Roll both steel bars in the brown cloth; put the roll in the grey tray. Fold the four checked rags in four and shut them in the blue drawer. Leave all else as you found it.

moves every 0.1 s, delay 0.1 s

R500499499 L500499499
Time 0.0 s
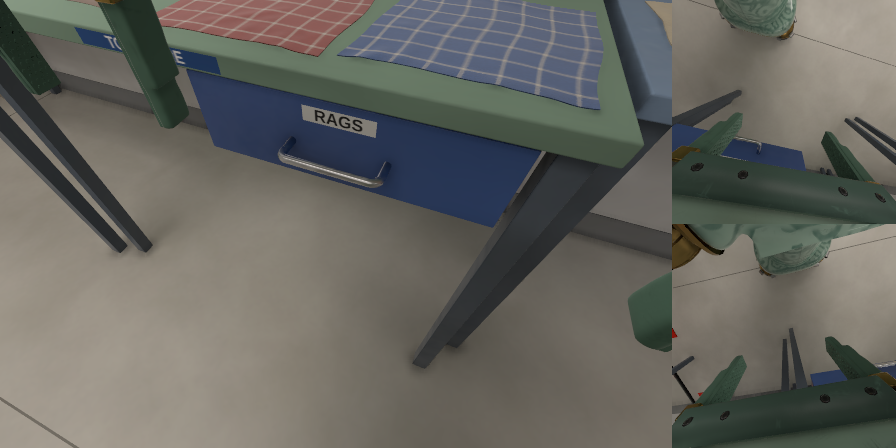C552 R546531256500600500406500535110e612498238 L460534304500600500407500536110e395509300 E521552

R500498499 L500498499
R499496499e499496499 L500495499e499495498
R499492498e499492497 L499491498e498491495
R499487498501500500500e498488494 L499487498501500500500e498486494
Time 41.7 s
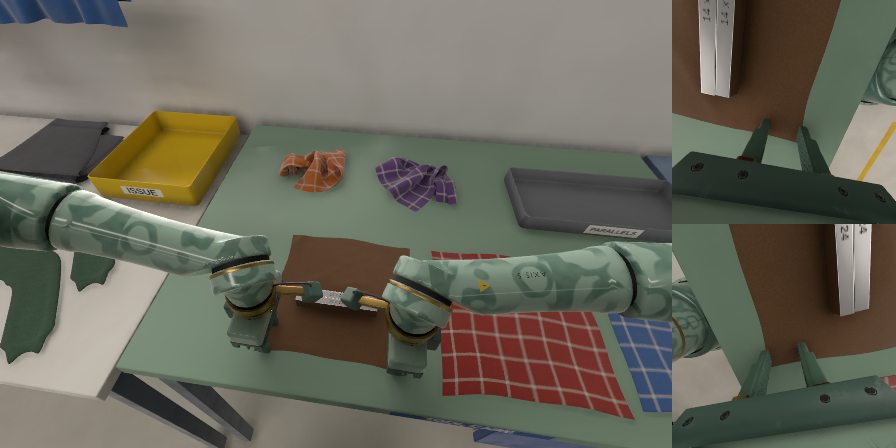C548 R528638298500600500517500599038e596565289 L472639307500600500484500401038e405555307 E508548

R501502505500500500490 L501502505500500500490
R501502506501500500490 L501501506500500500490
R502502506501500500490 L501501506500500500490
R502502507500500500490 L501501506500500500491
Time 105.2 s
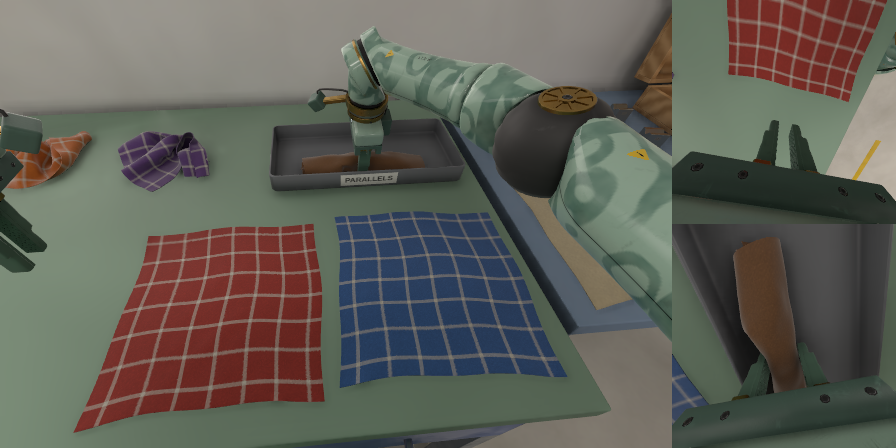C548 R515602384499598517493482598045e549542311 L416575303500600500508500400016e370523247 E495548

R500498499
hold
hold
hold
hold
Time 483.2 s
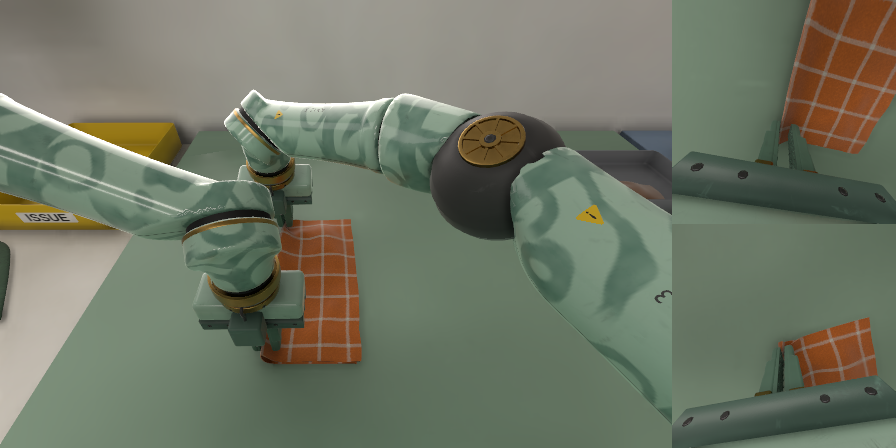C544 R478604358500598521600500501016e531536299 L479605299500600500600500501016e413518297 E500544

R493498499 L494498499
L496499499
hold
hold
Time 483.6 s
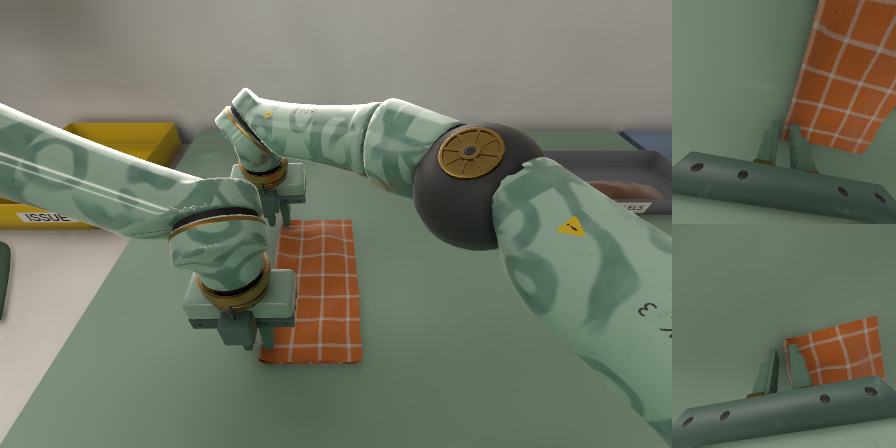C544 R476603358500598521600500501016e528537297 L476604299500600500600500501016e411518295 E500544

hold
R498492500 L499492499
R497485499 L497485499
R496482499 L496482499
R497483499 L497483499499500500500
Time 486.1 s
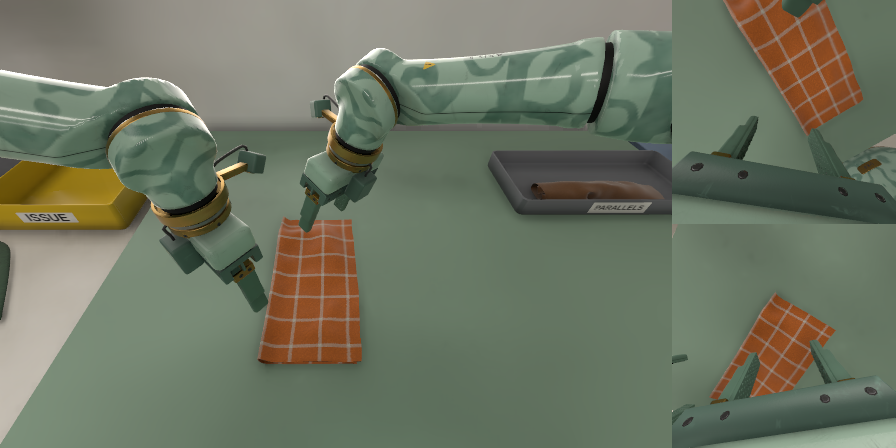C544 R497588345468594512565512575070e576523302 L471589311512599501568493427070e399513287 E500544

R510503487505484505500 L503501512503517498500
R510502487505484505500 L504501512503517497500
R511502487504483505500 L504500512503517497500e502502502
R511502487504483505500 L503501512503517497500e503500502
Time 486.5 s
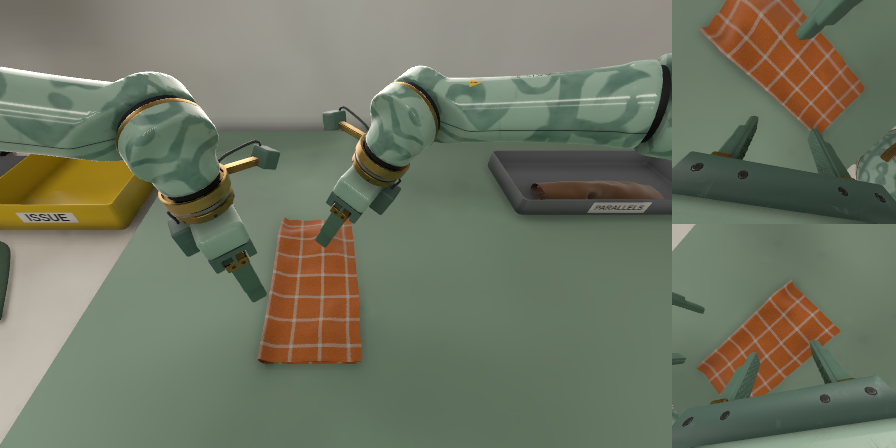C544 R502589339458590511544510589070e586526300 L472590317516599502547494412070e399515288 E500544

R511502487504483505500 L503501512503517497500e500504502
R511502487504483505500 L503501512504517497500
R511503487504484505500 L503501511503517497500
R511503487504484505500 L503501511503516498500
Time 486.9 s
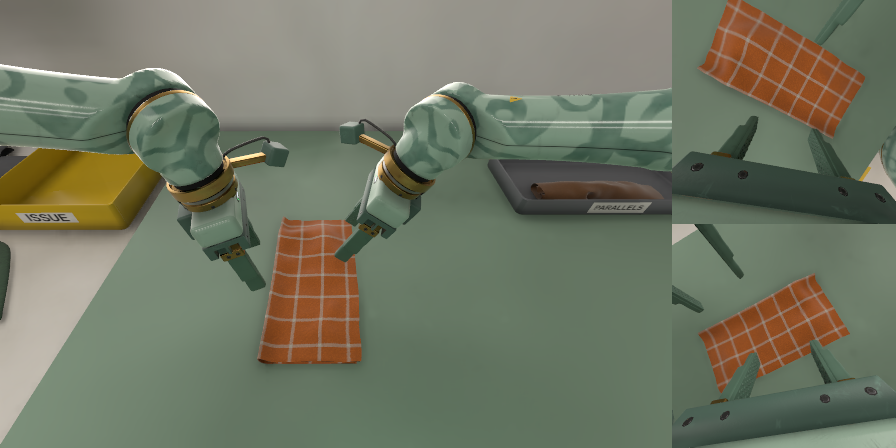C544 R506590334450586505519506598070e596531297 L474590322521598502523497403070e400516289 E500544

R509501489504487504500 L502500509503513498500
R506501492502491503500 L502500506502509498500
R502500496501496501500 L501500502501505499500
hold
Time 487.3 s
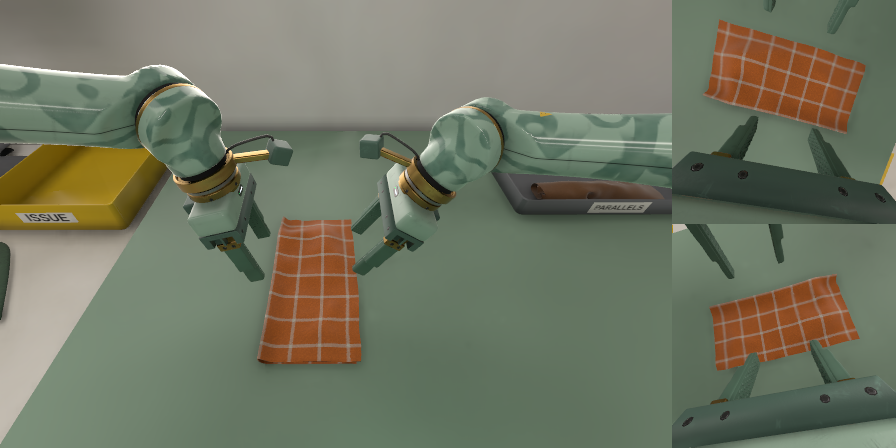C544 R510591330444583500500501600070e602534294 L475591326525597500503500400070e401518290 E500544

hold
hold
R496505499500499500500 L503506501
R491512499 L507514503
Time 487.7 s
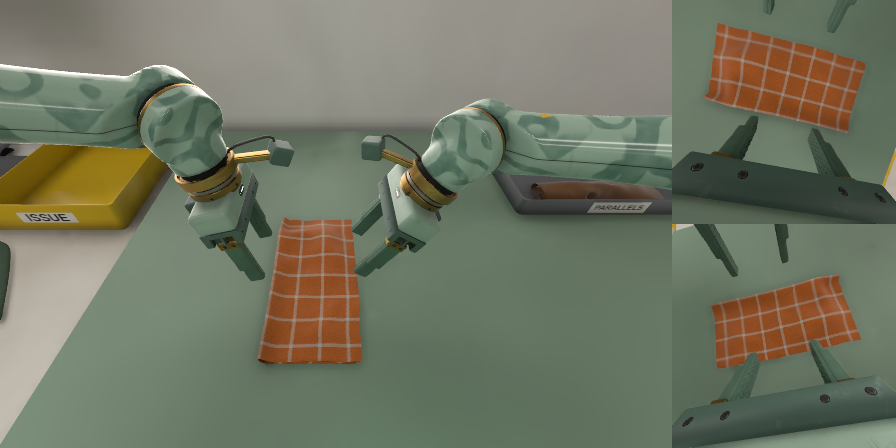C544 R510591329444583499499500600070e602535294 L475591326525597501501500400070e401518290 E500544

R487518498 L510521505
R487521498 L511525505500500501500
R491520498 L508523504
R495516499 L504518502
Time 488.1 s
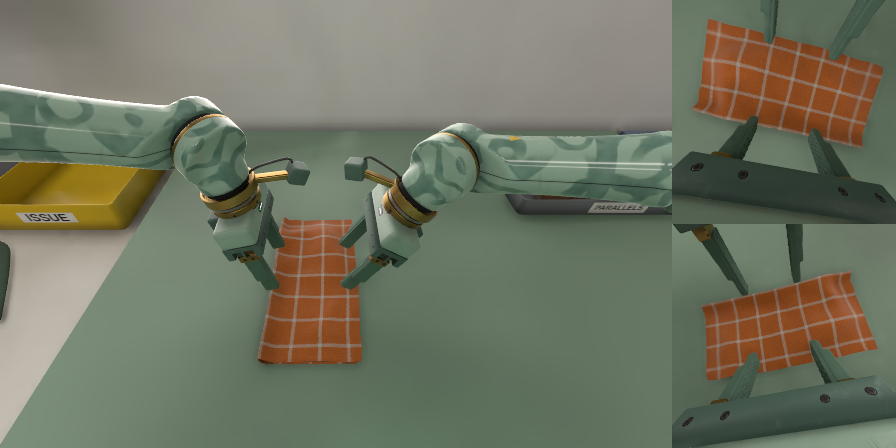C544 R505599329444583499498501600070e598538297 L479601328524597500501500400070e405523294 E500544

R498511499 L501513500
R499508499 L500509500
R500506500 L500506500
R500505500 L501505500
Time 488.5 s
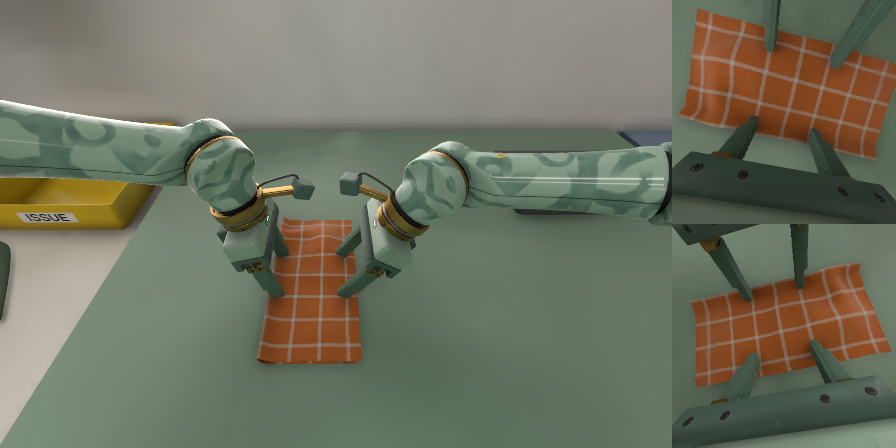C544 R504604329444583499498500600070e597541298 L480606329524597500501500400070e407526296 E500544

R500504499 L500504499
R501504499 L500503499
hold
hold
R500504499500500499490 L500502500500500500490
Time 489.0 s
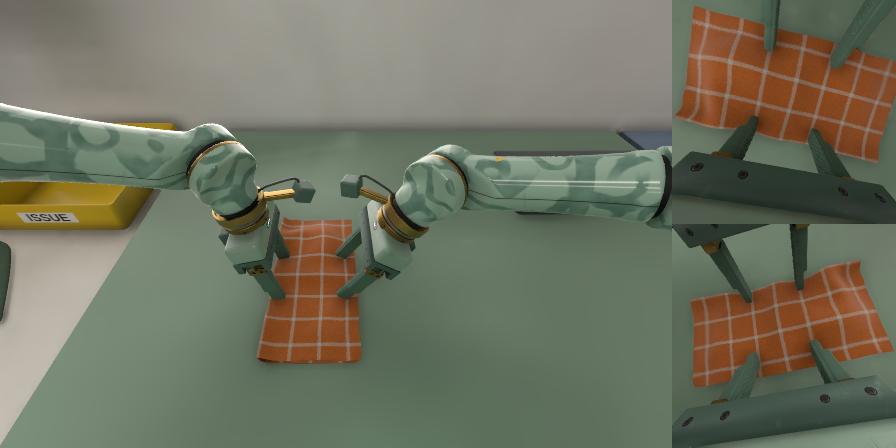C544 R504605329444583499499500600070e597542298 L480607329524597500501500400070e407527296 E500544

R500504499500500499490 L500502500500500500490
R500504500500500499490 L500502500500500500490
R500504500500500500490 L500502500500500500490
R501504500501500500490 L500502500500500500490
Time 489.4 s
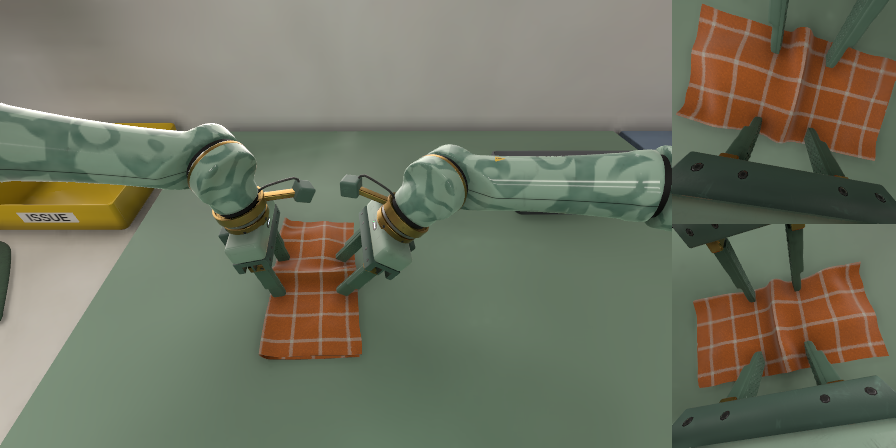C544 R504605329444583499499501600050e596542298 L480607329524597500501500400060e407527297 E500544

R501504500501500499490 L499502500500500500490
R500504500500500499490 L499502500500500500490
R500504500500500499490 L500502500500500500490
R500504500500500499490 L500502500500500500490
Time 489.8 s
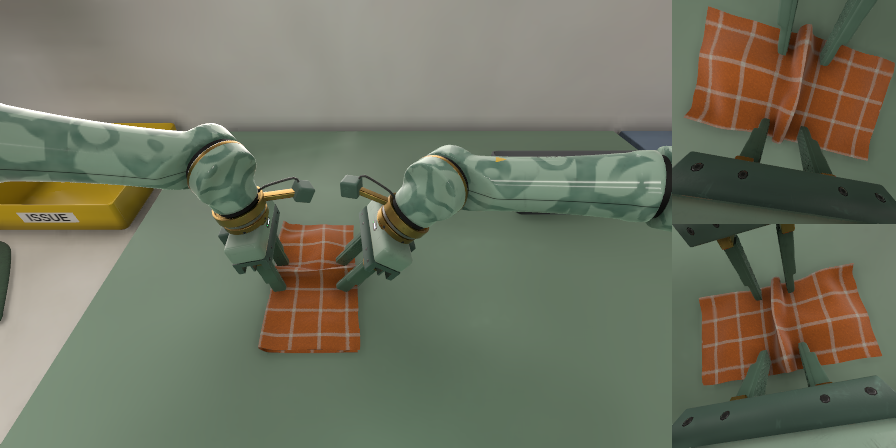C544 R504605329444583499499500600039e597542298 L480607329524597500501500400040e407527297 E500544

R501504500500500499490 L500502500500500500490
R501504500500500500490 L500502500500500500490
R501504500500500500490 L499502500500500500490
R500504500500500499490 L499502500500500500490
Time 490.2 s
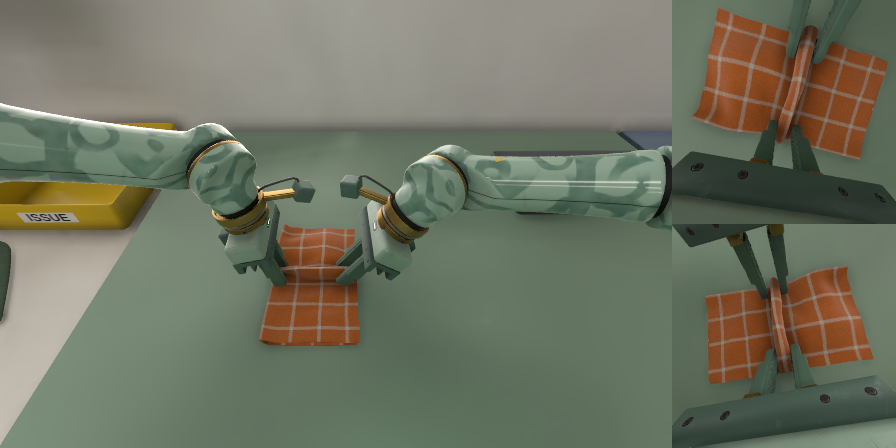C544 R504605329443582499499500600021e597542298 L480607329524597500501500400021e407527297 E500544

R500504501500500499494 L500502500500500500495
R500504501500500499494 L500502500500500500495
hold
hold
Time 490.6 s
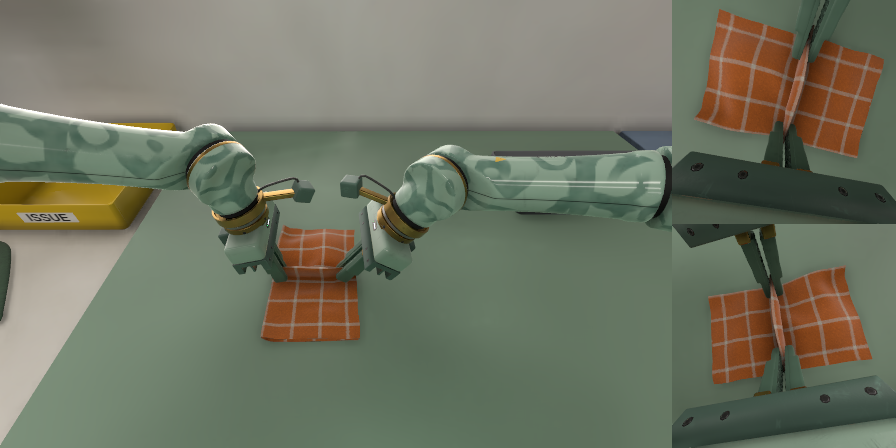C544 R504605329444583499498500600006e597542298 L480607329524597500501500400005e407527296 E500544

hold
R501504500500500500490 L500502500500500500490
hold
hold
hold
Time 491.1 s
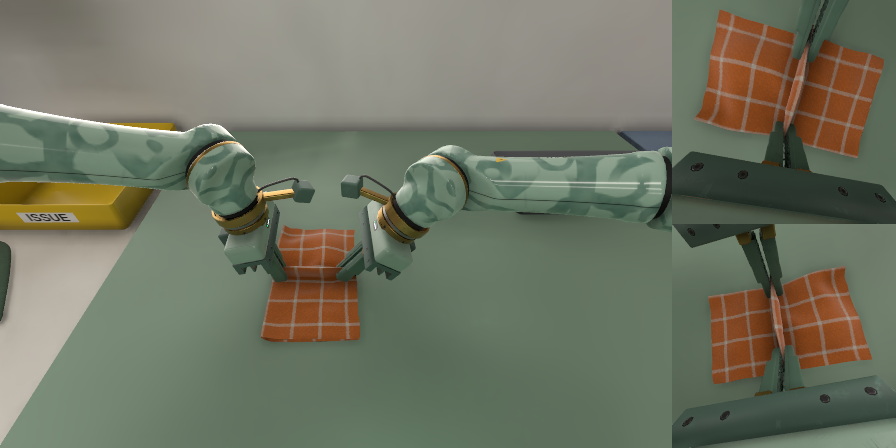C544 R504605329443582499498500600005e597543298 L480607329524597500501500400004e407527296 E500544

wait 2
R501501500 L500499500
R501497500500501498500 L500495500
R500491501 L500489500
R500485500 L500485499500500501500
R500482499 L500482498
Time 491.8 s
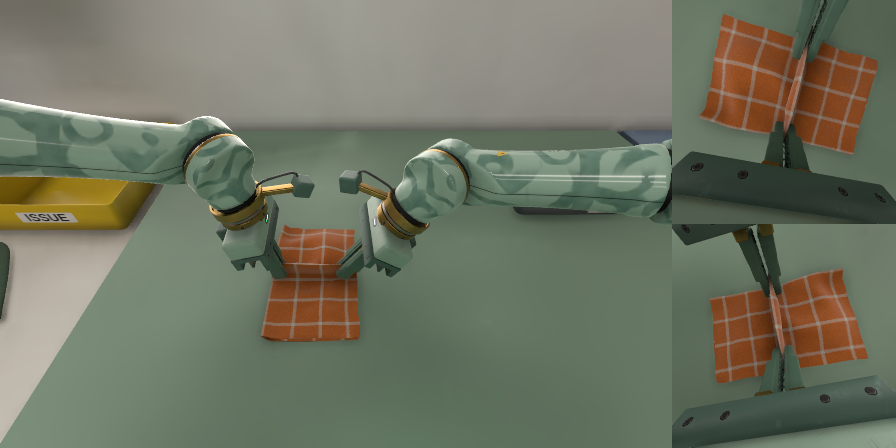C544 R504602329445583499499500600004e597541298 L480604329524597500501500400004e407526296 E500544

R500480499 L500480498
R500475499500500499500 L500475498e499484495
R499471498 L500471497
R499469496 L500469496
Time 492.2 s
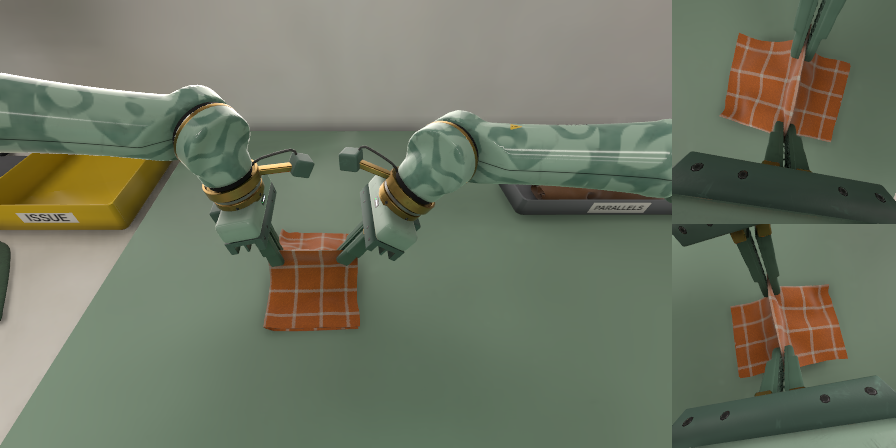C544 R504593329445584500499500600004e597536297 L480595328524597500501500400004e406521294 E500544

R500469495 L501470495
R500469493 L501469492
R500469489 L501469488
R500469485e505482494 L501470485
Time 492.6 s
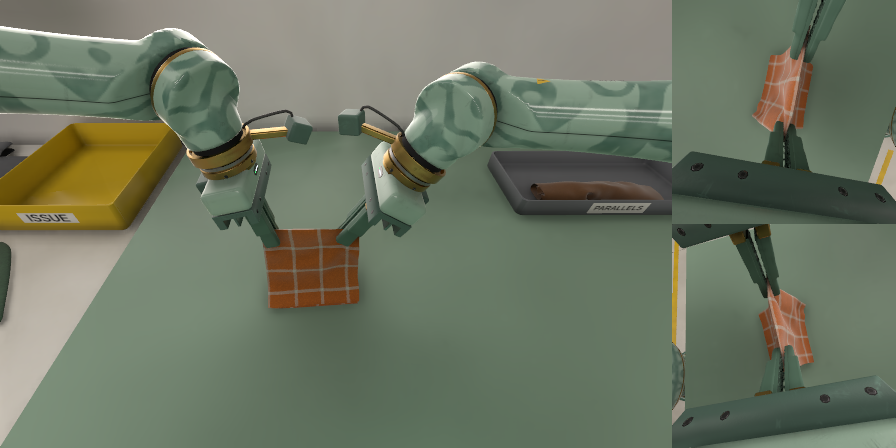C544 R504580326445584499499500600004e598529296 L480582326524597500501500400004e405515291 E500544

R500471485500501500500e505481493 L501472485
R500478488 L501478488
R500484491 L501483491
R500492495 L500492495
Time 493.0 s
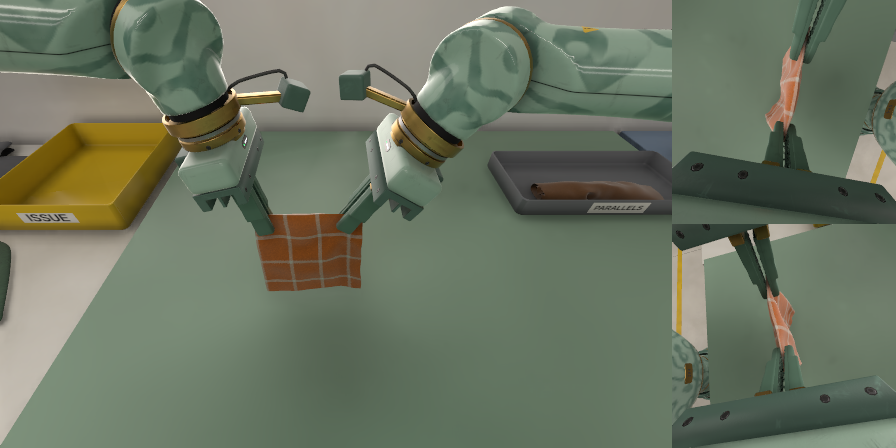C544 R504569321445584500500500600004e600522293 L481571321523597501501500400004e404508288 E500544

hold
hold
hold
hold
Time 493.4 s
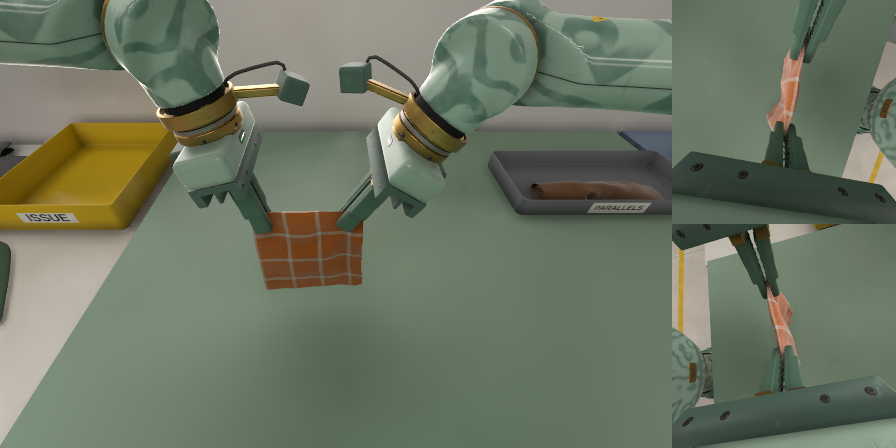C544 R504568320445584500500500600004e600521293 L480570320523597500501500400004e403508287 E500544

hold
hold
hold
hold
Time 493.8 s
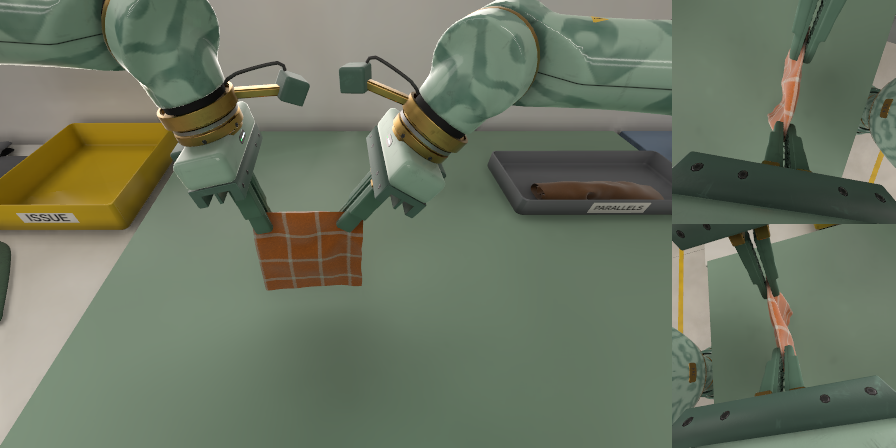C544 R504568320445584500500500600004e600521293 L480570320523597500501500400004e403508287 E500544

hold
B497500500
B489498500
B477496500
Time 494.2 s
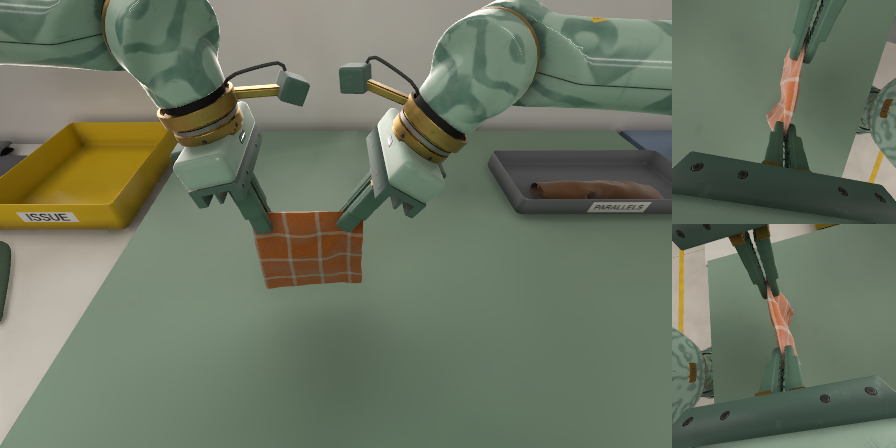C544 R504568320445584500500500600004e600521293 L480570320523597500501500400004e403507287 E500544

B464494500
L501498496 B454492500
B446491500
B440490500
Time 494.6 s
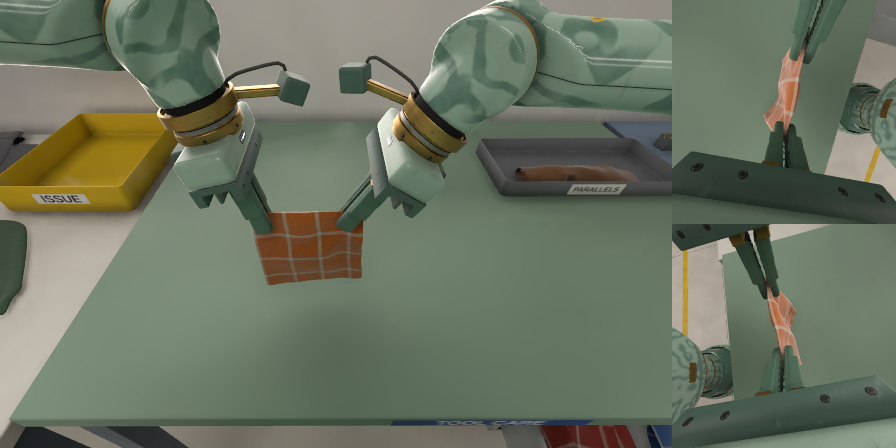C544 R504568320445584500500500600004e600521296 L481570320523597500501500400004e403508290 E500544

B436489500
B436489500
B439490500
B444491500
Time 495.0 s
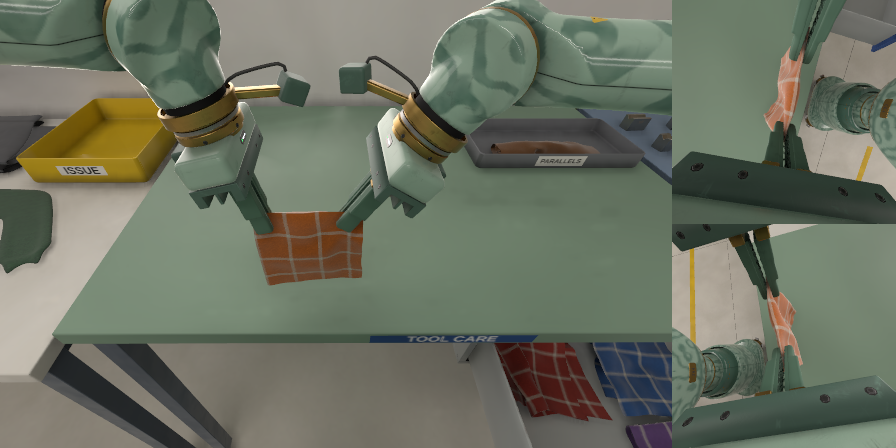C544 R504568320445584500500500600004e599521297 L481570320523597500501500400004e403508291 E500544

B451492500
B461494500
B473496500
B486498500
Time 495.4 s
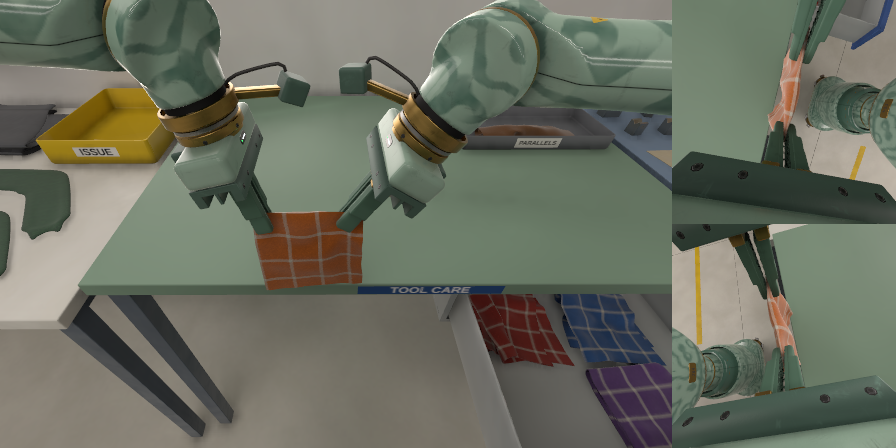C543 R504568320445584500500500600004e600521295 L481570320523597501501500400004e403508289 E500544

B495497500
B497494500
B496489500
B493484500
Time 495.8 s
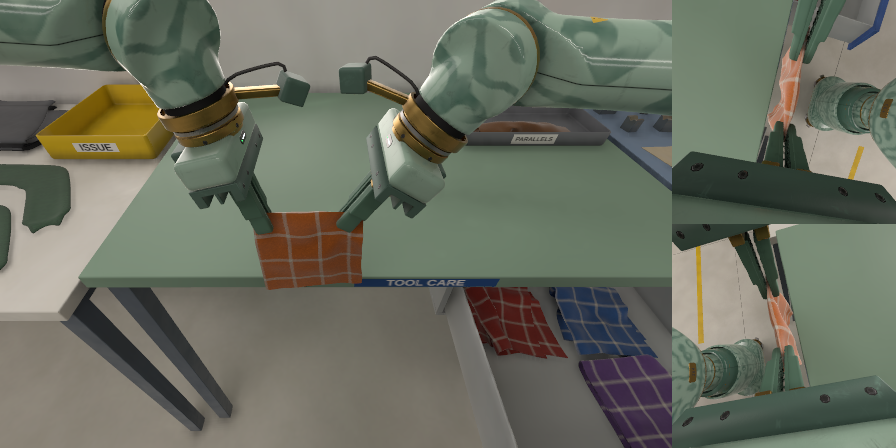C544 R504568320445584500500500600004e600521293 L481570320524597500501500400004e403508287 E500544

B491479500
B489473500
B487468500
B485464500
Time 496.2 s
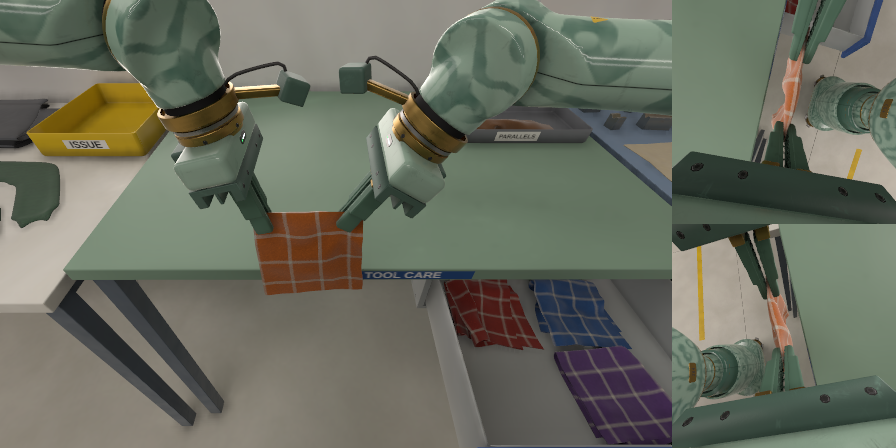C544 R504568320445584500500500600004e599521293 L481570320524597500501500400004e402508287 E500544

B483460500
B481457500
B480454500
B479451500
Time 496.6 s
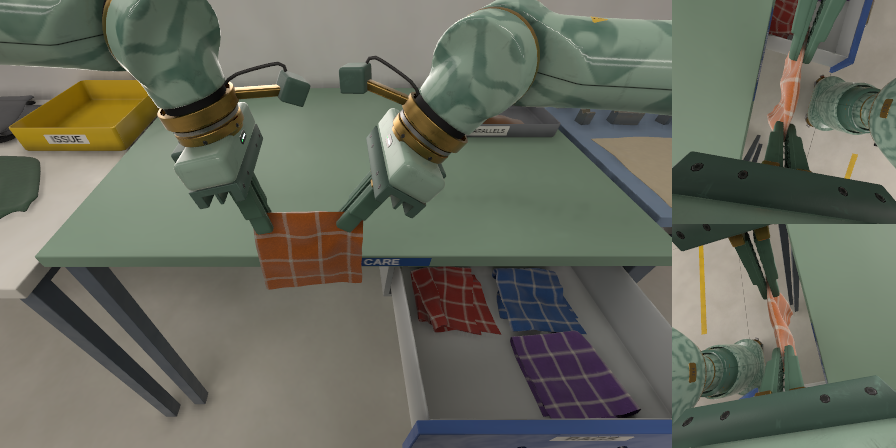C544 R504568320445584500500500600004e598521294 L481570320523597500501500400004e401508288 E500544

B478449500
B477448500
B477447500
B477446500
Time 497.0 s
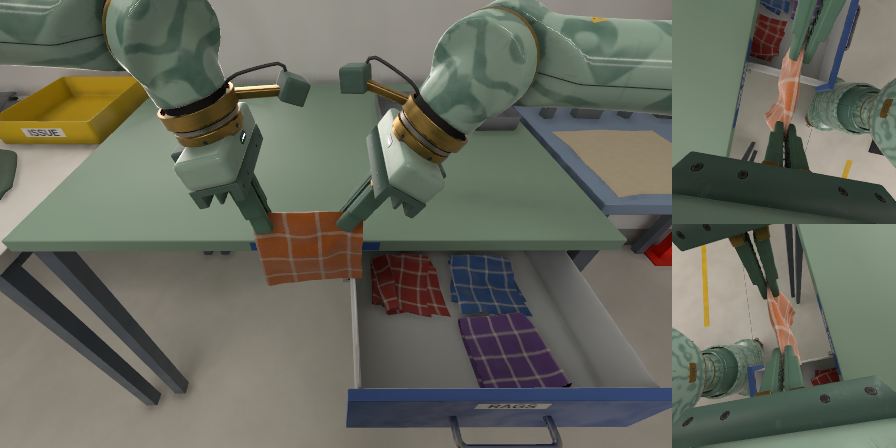C544 R504568320445584500500500600004e597521294 L481570320523597500501500400004e401508288 E500544

B478447500
B478449500
B479451500
B480453500
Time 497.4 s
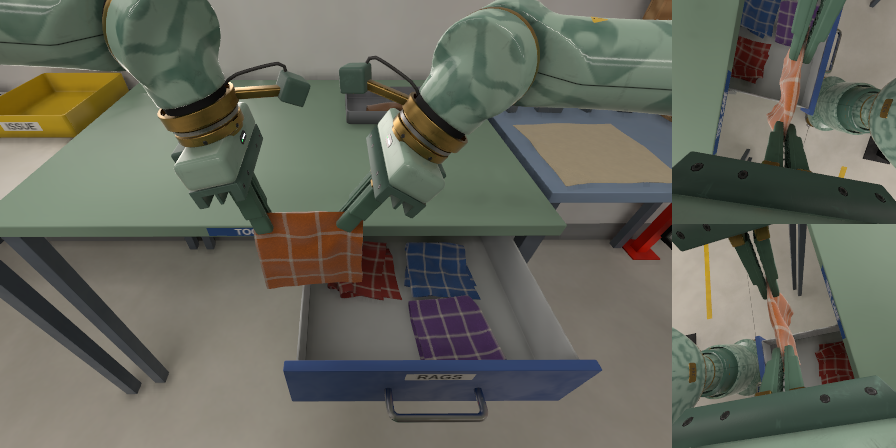C544 R504568320445584500500500600004e597521294 L481570320523597500501500400004e401508288 E500544

B481455500
B482458500
B484463501
B486467501
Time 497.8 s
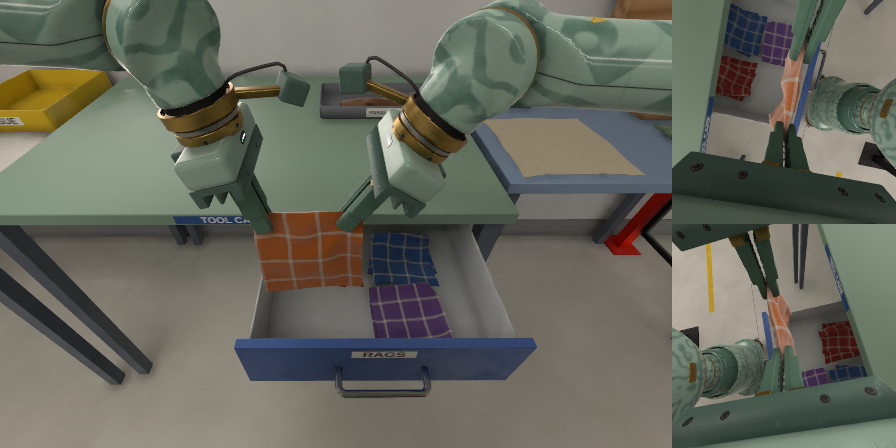C544 R504568320445584500500500600004e598521294 L480570320523597500501500400004e401508288 E500544

B488472500
B490477500
B492482500
B494487500
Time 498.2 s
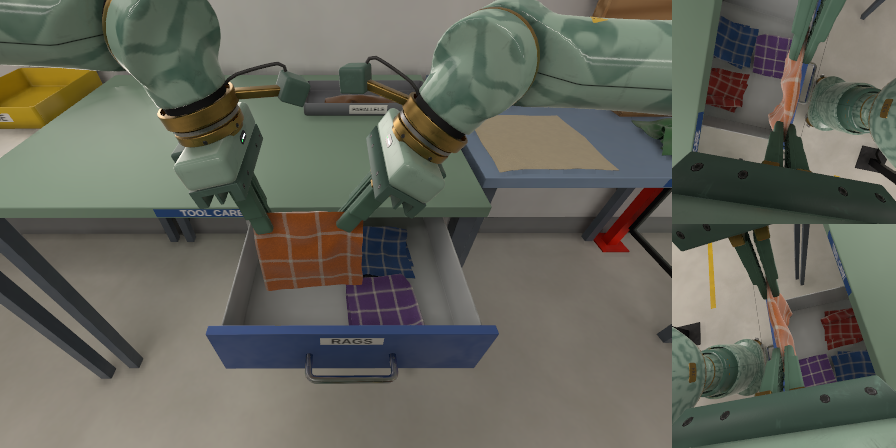C544 R504568320445584500500500600004e599521293 L480570320523597500501500400004e402508287 E500544

B497493500
hold
hold
hold
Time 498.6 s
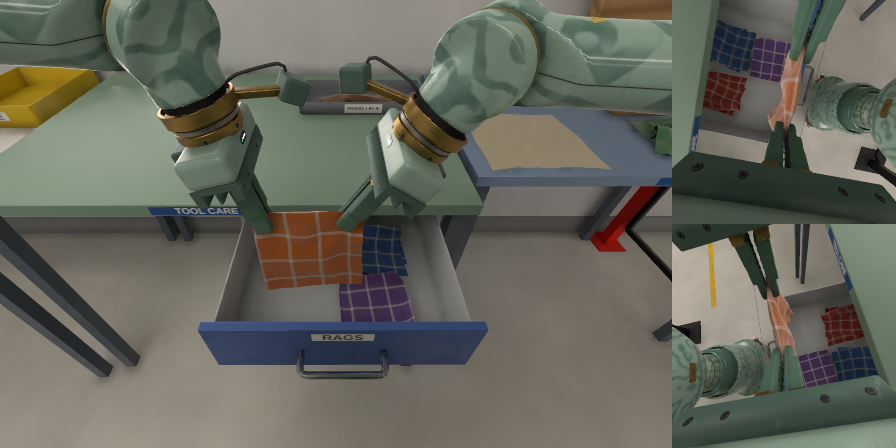C544 R504568320445584500500500600004e600521293 L481570320523597500501500400004e403508287 E500544

hold
hold
E497508
E492523
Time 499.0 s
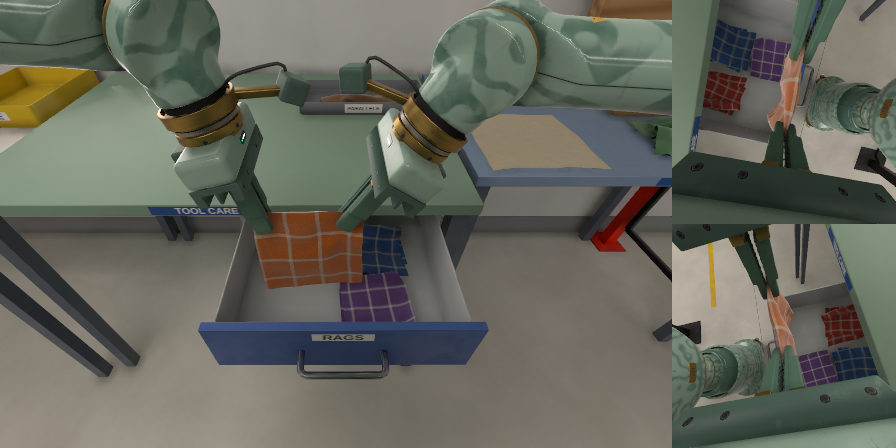C544 R504568320445584500500500600004e600521293 L481570320523597500501500400004e403508287 E500544

E487535
E488532
hold
hold
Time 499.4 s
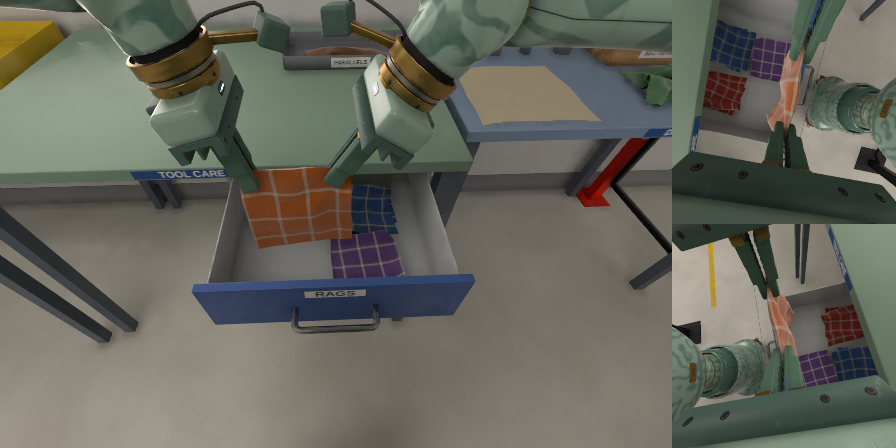C551 R500565322445584497495500600004e597519299 L476568320523597501506500400004e401505284 E497551

hold
hold
hold
hold
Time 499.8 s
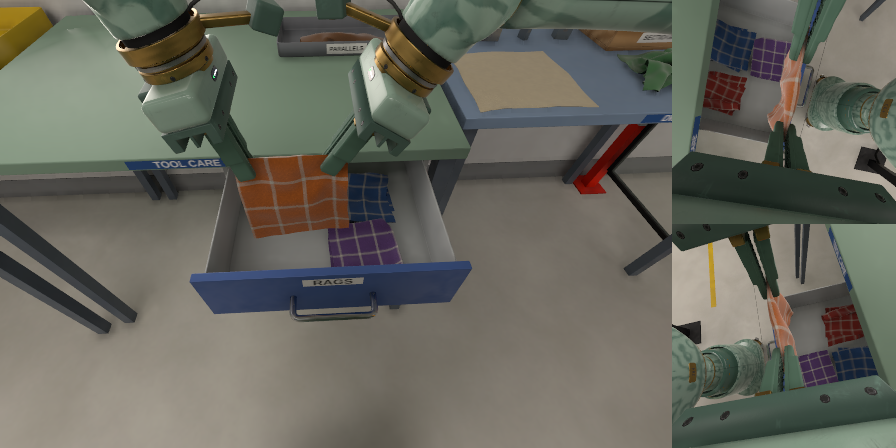C552 R499565322445584497494500600004e597518300 L476567320523597501507500400004e401505283 E497552

R498502489498500500500 L498502489498500500500
R496505477495500500500 L495505477495500499500
R493508465492500500500 L492508465492500499500
R491510457490499500500 L491510458490500499500
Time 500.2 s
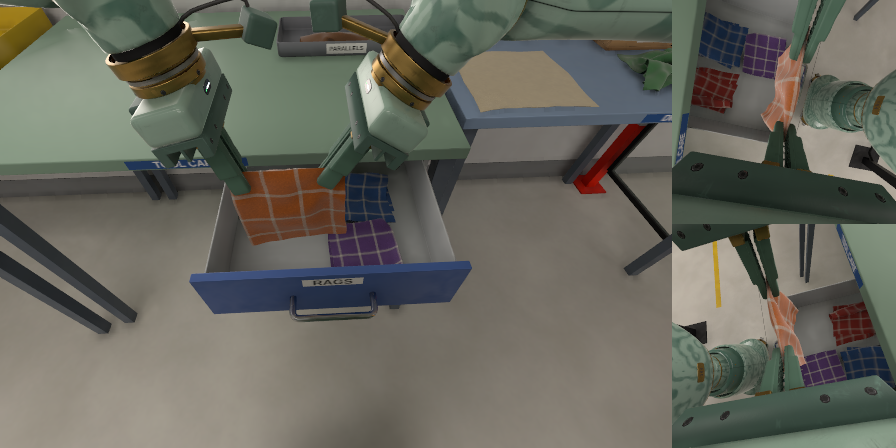C552 R498567316445583493494505600004e597519300 L474569314524597497507495400004e398506282 E497552

R491512455489499501500 L491513455489500499500
R492515458489499501500 L491517458489500499500
R495525472493500500500 L494526472492500500500
R498534487497500500500e495516505 L497534487e496514505
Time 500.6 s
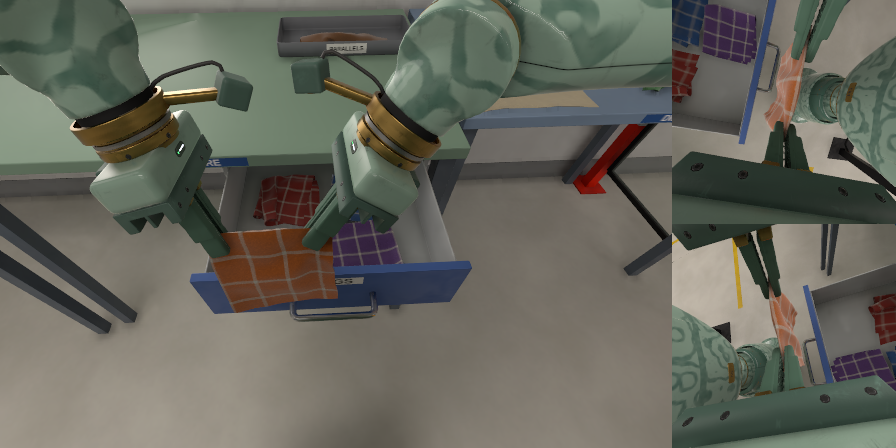C552 R495573298445581480493519598004e596523301 L471575296526595483507481402004e391510278 E497552

R500539496e497517504 L499539496e501515507
R500539500e499510503 L500539500e502517508
R500533505e497517503 L499533506e503516508
R499526512 L498526512e504514508
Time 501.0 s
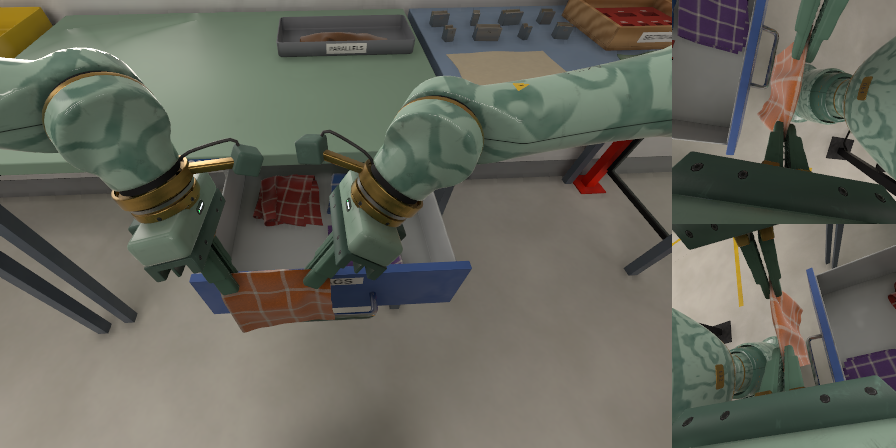C552 R494589297445581479493521598004e594529303 L470592295525595481507478403004e391517281 E497552

R499516518 L498516518e503508506
R498507521 L498506521
R498503522 L498501522
R497502522 L498502522
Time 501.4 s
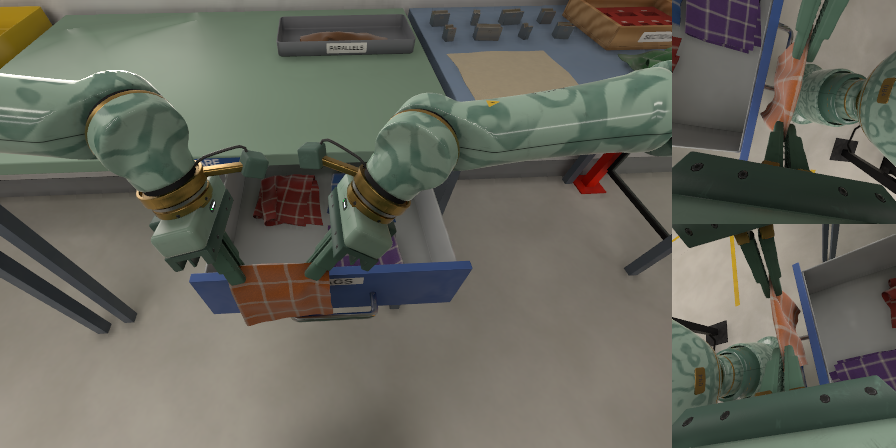C552 R494595304445581479493521598004e593535304 L469597303525595481507479403004e393521284 E497552

R497502522 L497503523
R498503522 L497503522
R498505521 L498505521
R498507520 L498507521
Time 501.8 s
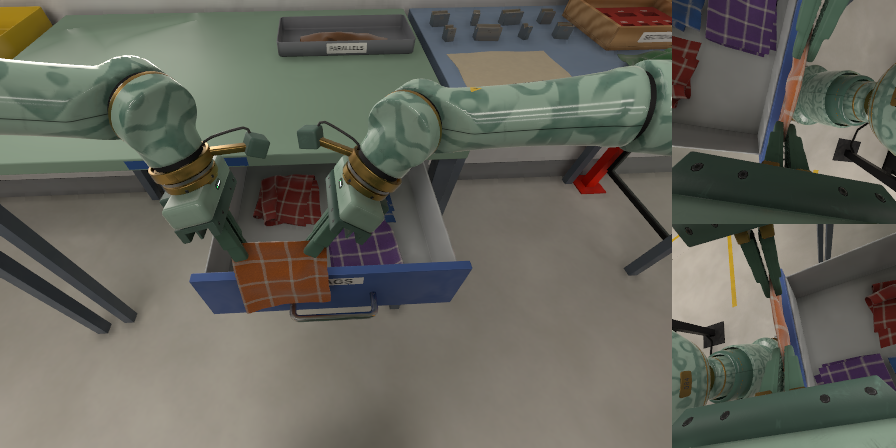C552 R493597314445581479493521598004e590537305 L468599312525595481507479403004e395522287 E497552

R498509520 L498509520
R498512519 L498511519
R498515517 L498514517
R498518515 L498518515
